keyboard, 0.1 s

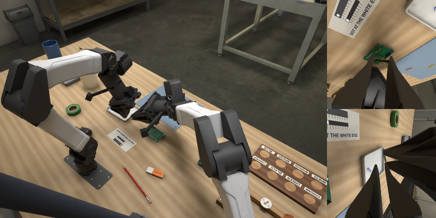R -130 606 610, -81 40 42, -41 -91 7, 11. L -166 606 630, 38 92 -5, 33 -8 94, 22. Camera 700, -2 68 73, 100 3 0

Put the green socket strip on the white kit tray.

R> d11 r4 s3 e1 L> a3 w6 q1 j1 x3
